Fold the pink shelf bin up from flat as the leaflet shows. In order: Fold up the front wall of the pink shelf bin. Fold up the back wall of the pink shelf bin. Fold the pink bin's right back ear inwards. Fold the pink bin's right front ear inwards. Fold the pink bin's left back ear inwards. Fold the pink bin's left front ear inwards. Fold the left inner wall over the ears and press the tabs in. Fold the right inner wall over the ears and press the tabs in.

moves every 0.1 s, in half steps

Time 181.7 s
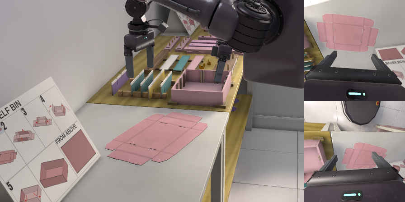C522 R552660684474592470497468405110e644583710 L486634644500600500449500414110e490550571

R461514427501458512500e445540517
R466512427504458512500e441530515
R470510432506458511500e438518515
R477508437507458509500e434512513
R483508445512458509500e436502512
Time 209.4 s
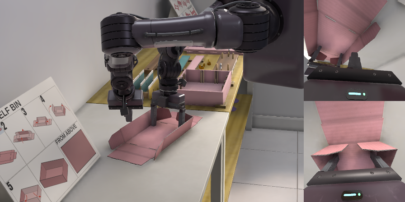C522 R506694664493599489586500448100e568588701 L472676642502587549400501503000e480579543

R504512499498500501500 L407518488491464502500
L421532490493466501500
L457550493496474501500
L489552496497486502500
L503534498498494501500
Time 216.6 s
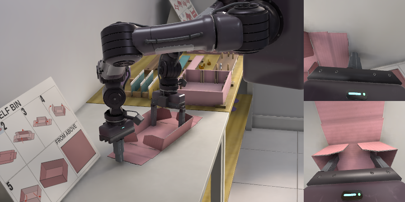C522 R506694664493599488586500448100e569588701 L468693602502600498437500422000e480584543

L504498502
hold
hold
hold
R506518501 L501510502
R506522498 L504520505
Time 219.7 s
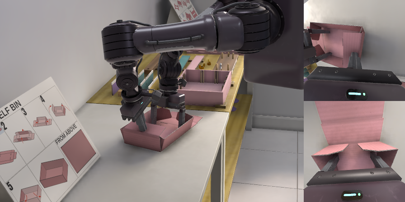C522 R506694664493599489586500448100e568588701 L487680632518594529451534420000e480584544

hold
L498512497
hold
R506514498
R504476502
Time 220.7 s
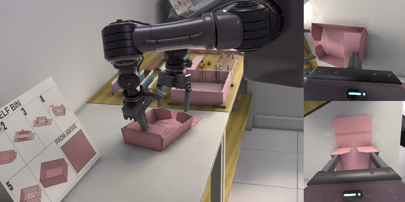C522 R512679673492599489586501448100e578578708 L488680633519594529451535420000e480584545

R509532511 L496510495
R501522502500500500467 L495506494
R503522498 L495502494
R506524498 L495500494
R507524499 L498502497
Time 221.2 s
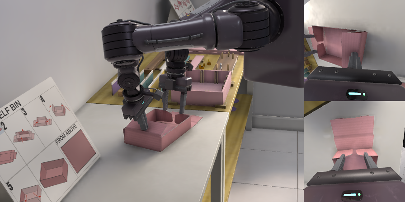C522 R513682674491599488586501448059e579580709 L488680633518594529451534420000e480583545

L501504502
L503510508
L505516509
L505520509
L503522508
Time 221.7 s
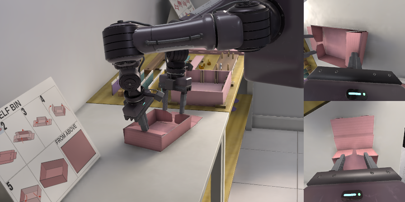C522 R513682674491599488586501449059e579580709 L488681633518594529451534419000e480584546

hold
hold
R508524501
hold
hold
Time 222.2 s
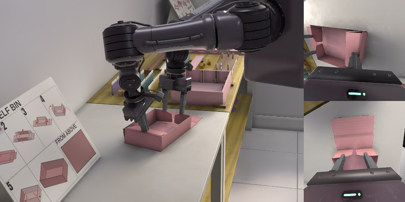C522 R512682674491599488586501449059e579580708 L488682633518594529451534419000e480585547

hold
hold
hold
hold
hold
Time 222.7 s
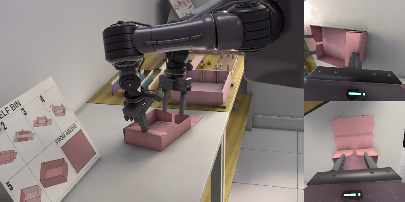C522 R512682674491599488586501449059e579580708 L488682633518594528451534419000e480585547

R504510502 L502512503
R501498502 L500512500
R501496502 L496510495
R500496500 L493508488
L491504485
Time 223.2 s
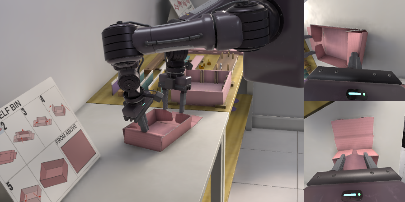C522 R513682675492599488586500448058e579580709 L488682633519594529451534420000e480585545

L491502485
hold
hold
R502500499
hold
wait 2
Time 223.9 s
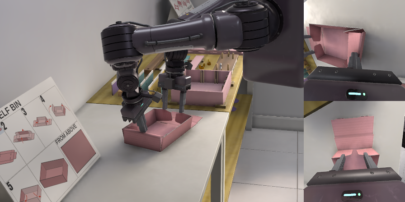C522 R512681674493599488586500448058e579580708 L487681632518594529451534420000e480584544

hold
R502502496
hold
hold
hold
L496502495
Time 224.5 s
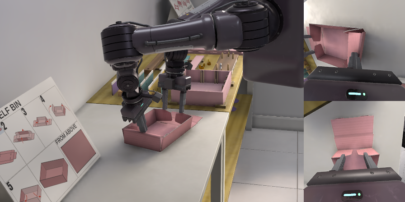C522 R512681674492599488586500448058e579580708 L487681632518594529451534420000e480584544

L495498494
L495498494
L498498497
hold
hold
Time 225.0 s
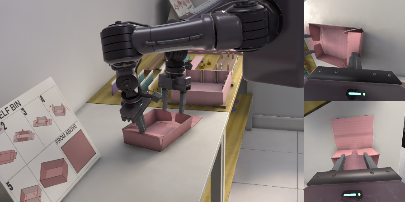C522 R512682674493599488586500448058e579580708 L486681631518594529451534420000e480584543

hold
L502500499
hold
hold
L496502488
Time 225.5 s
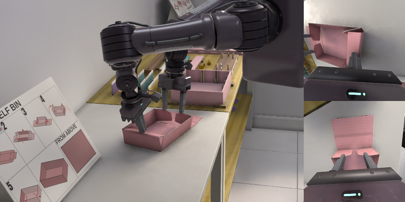C522 R512682674493599488586500448058e579580708 L486681631518594529451534420000e480584543

L491502479
L492502483
hold
hold
L502502499
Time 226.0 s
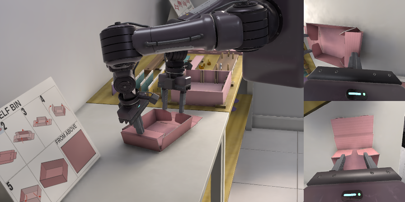C522 R512682674493599488586500448058e579580708 L485681628518594529451534420000e480584540

L500502497
L493506485
L489512476e500498490
Re493502498 L491510482
hold
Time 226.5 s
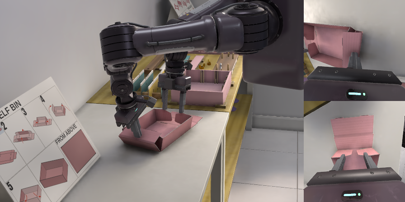C522 R512682674493599488586500448058e579580709 L482683624518594529451534419000e481583538

L503500500
hold
hold
hold
hold
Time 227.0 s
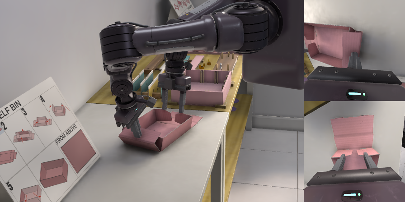C522 R512681674493599488586500448058e579579708 L482683624518594529451534420000e481583538

R506510501
R508520501 L504500502
R510524503 L509498511
R511526501 L515496519
R511526501 L517496525
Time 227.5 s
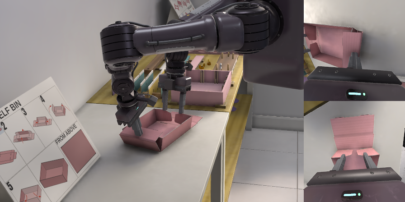C522 R512682674491599488586501448056e579580709 L484682626518594529451534420000e480583540

L518500526
L518504526
L514506522
L511510514
L506514508
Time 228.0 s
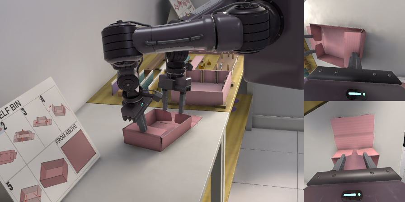C522 R512682674491599488585502448055e579580709 L487681632518594529451534420000e480584545

L506516505
L506518508
L507518509
hold
hold
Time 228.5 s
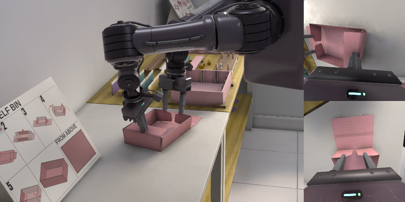C522 R512682674491599488585502448056e579580709 L487681632517594529451534419000e480584546

L508518507
R510524500 L505514504
R510522500 L500508497
R508522501500500497485 L495504486
L488502474
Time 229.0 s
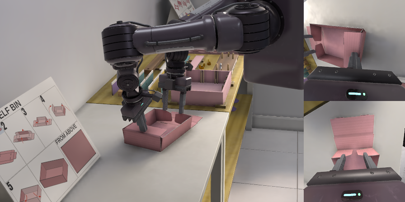C522 R512682674491599488585501448056e579580709 L487681631518594529451534420000e480584544

L486502473
L493504485
hold
R509510498
hold
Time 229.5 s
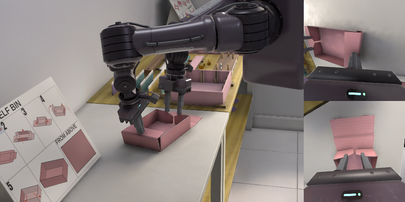C522 R512684674492599488585501448040e579581709 L485681628518594529451534420000e480584541

hold
hold
hold
R508512497500500497504 L506502505
L510502513e499498518
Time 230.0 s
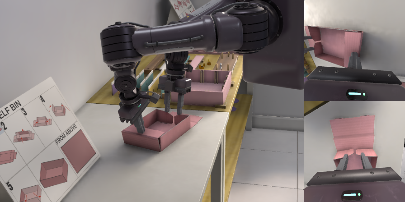C522 R512684674492599489585501448040e579581708 L486681629518594529451534420000e480584541

L512504516
L511506514
L509508511
L505512506
L505512506
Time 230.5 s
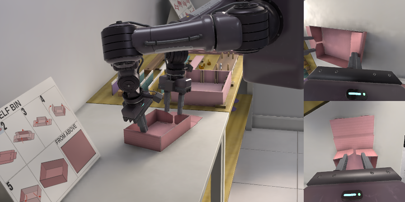C522 R513683674492599489585501448042e579581708 L488682633518594529451534420000e480584545

L505512506
L505508504
hold
hold
hold
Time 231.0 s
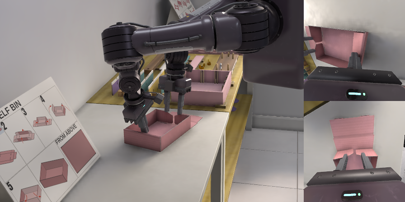C522 R512683674492599489585501448042e579581708 L488683634518594529451534420000e480585546

L500512497506500495500
L500524497512500493500
L499528496509500495500
R505510496 L499526493
R497492487 L500516497
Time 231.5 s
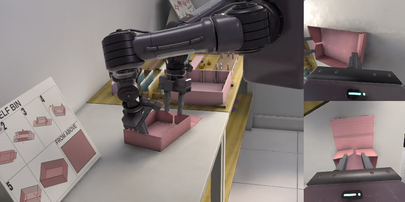C522 R512683674492599489585501448043e579581708 L488687634521591535452541422000e481589543

R488476471 L500518497
R471494446
R460526432
R467560445e444536457
R479576466e462542464 L501514494497500500500
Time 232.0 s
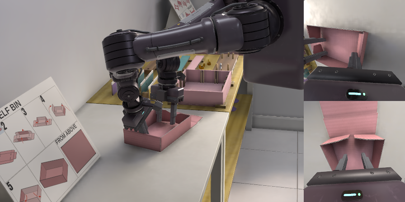C522 R505690661493599489585500448044e568585701 L488688634521591535452541422000e481589543

R496562488e481534479 L498510494485500507500
R507536502 L497504492472500516500
R509520505 L495502491468500520500e501476573
L494500489466500519500
L491498485465500520500
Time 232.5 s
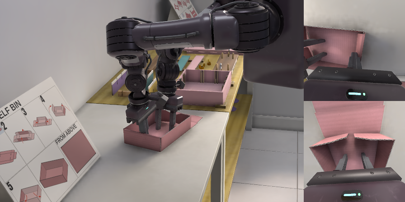C522 R504694659492599488585500448044e566588699 L488688633507599510448512416000e481584558

L488496481468498520500
L488494481478498514500
hold
hold
R511520507489500506500 L498500497
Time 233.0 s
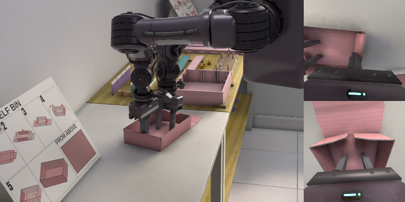C522 R504694659491599486585500448044e566588699 L488688632500600500448500415000e483583567

R511518507477500513500 L506506511
R509518505483500511500 L509520518494500502500
L508532517494500502500
R508520504 L498520501492500506500
L492504483489500509500
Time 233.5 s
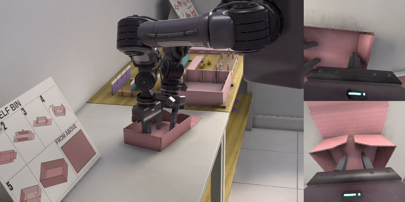C522 R504694660485596476586500448044e573590704 L489693634496600493448492415000e487587575

L490492480488500507500
L488490479489500506500
L486484478497498502500e495484496
L484478477503498498500
L484476477509500495500
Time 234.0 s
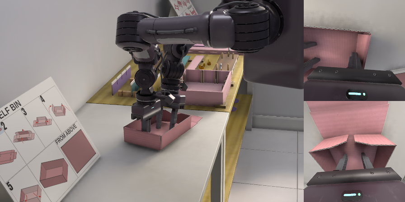C522 R504694660484596475585501448044e574590704 L488690633497600494447494415000e486584574

L483476475509500495500
L486484478503498498500
hold
L494496492
L494496492498500501500
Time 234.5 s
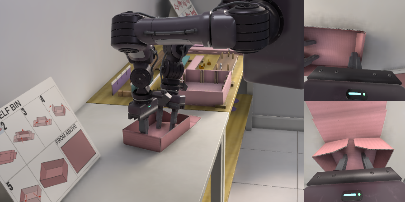C522 R504694661485596476585501448044e573590704 L487688631499600498448498415000e484583568

hold
L495496494
R508520501 L498502501497498502500
R511522504 L503508508495496504500
R511522507 L506524511491498505500
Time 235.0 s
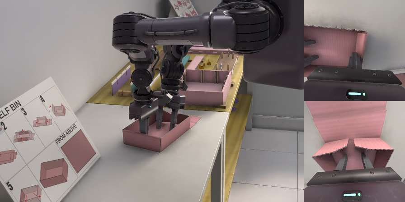C522 R504694661485596476585501448044e574590704 L487689632498600496449495414000e484584570

L507536512489500506500
L501524502488500507500
L493506488489500506500
L489496483495500504500
L488492479
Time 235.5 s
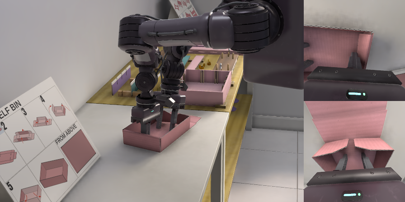C522 R504694661484596475585501448044e574590705 L487693632494599489449487415000e488587577

L487490477
L490490480
L489492483
L491494485
hold
hold
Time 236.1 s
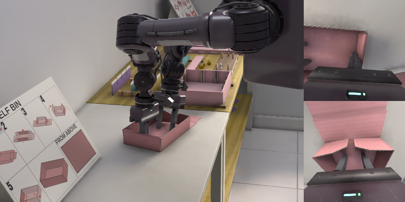C522 R504694661484596475585500448044e574590705 L486692630494599489449488415000e486586575

hold
hold
L492496486
L489494483
L491488485498500501500
L492482486502498499500
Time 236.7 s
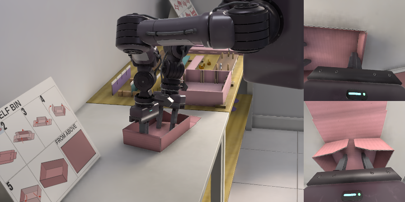C522 R504694661484596475585500448044e574590705 L486692630494599489449488415000e486585574

L492476486509498495500e486484465
L492474486514500492500e483480455
L489480483509498495500
L487488480502498499500
R490496490498498501500 L509502511502502499500
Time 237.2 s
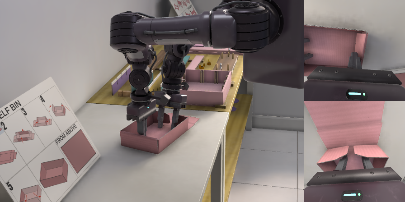C522 R506694662485596476585500448044e575589705 L485688629499600498449497414000e483582566

L512508516
R494498495
hold
R503494498
hold
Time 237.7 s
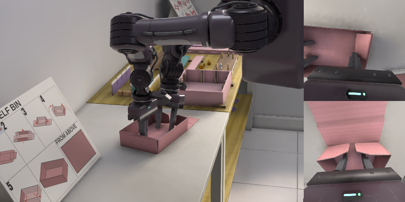C522 R504693660485596475586500449044e574589705 L487689631499600498449498414000e484583568

hold
hold
R506510501
R510518503 L502502499
R510514503 L499514496494500505500
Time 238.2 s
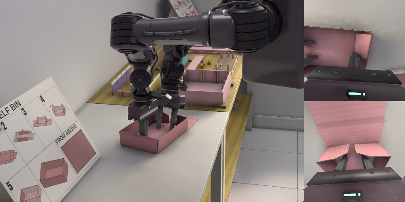C522 R504694661484595475586501449044e575590705 L487689631499600498449498414000e484583568

L498526491487498510500
L493520485486498508500
L490506480489500506500
R510514503502500499500 L487498477
L490494480
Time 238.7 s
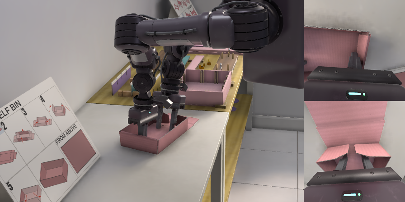C522 R504694661484595474586501448044e575590705 L485693628493599489449487415000e486585572

L493492485
L495490491
L497478492502498499500
R510516503 L495468491508498497500e489478473
L492476486511500494500
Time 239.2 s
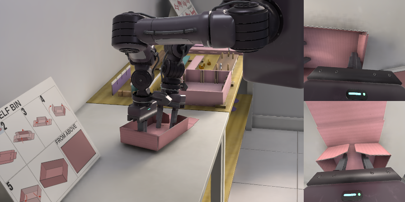C522 R504693661483595474586501449044e575590705 L485689628496600493449492414000e484583568

L488490479509500495500
L486494478505498496500
hold
hold
hold
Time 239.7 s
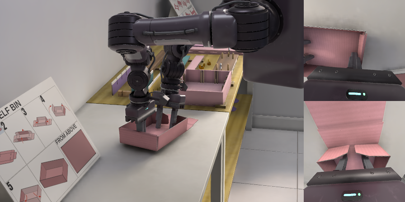C522 R504694660483595473586500448044e575590705 L485688627499600499449499414000e482582563

L493508491492500506500
L495520494486500508500
L501522504486500508500
L507518512488500507500
L504510502
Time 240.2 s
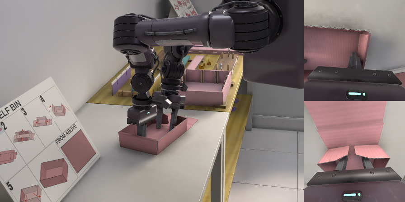C522 R504694660484595474586501448044e575590705 L485693627493599489450487415000e486585572

L495500486497500502500
L490496480
L491494485498500501500
L491494485
L492496486
